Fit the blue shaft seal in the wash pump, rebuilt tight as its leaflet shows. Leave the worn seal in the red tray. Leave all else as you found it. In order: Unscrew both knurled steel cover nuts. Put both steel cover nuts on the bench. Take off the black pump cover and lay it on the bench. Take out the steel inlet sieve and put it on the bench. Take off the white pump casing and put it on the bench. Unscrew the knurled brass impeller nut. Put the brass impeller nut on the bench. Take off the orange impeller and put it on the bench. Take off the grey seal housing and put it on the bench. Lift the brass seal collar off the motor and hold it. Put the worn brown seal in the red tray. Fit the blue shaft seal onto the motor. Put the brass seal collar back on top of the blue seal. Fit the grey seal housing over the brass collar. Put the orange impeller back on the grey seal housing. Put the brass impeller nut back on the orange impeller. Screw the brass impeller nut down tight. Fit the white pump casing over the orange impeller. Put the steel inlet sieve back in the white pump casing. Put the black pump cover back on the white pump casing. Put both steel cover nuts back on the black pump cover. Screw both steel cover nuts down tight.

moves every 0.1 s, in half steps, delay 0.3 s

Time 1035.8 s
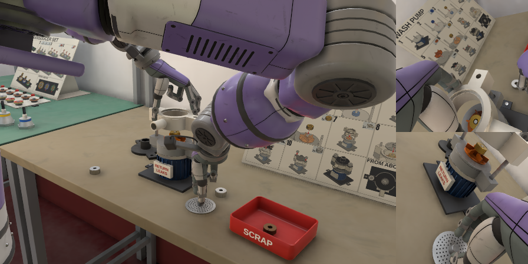C519 R502598417500600499495501600025t515527624i523567625m506567625r490540566e535511336 L486564454502600496403501476083t514501625i524402627m506404626r490457556e391495469

R500510500 L500512500
R502510501 L499514502
R500498500 L499498502
hold
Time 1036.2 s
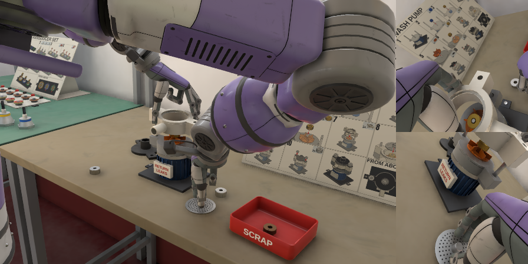C519 R502600417500600499494501600025t515527624i523567625m506567625r490540566e535513336 L486565454502600496403501476083t515501625i524402627m506404625r490457556e392496469

L499500502
hold
Lt502477501i498508502
hold
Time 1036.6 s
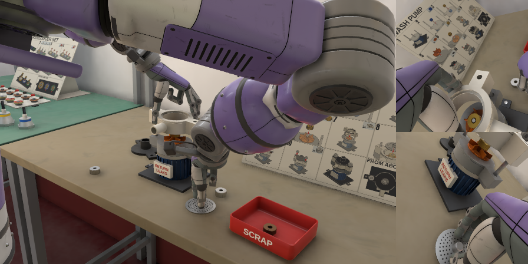C519 R502600417500600499494501600025t515527624i523567625m506567625r490540566e535513336 L486565454502600496403501476083t515501625i524402627m506404626r490457556e392496469

hold
L500500500
hold
L500502500500504500500
